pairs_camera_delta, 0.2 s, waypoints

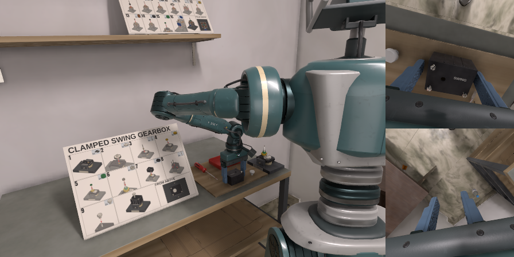R 637 23 963, 5 95 30, -100 4 4, 40. L 175 203 983, 5 95 31, -85 20 -48, 88. Base. Camera 530, -6 -95 -30

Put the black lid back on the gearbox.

R: position x=-1 y=+0 z=+0 rotation rx=+0.0 ry=+0.1 rz=-0.1 | L: position x=+0 y=+0 z=+0 rotation rx=+0.0 ry=+0.5 rz=+0.2 grip=-40 | base forward=-1 left=+0 turn_left=+0.0
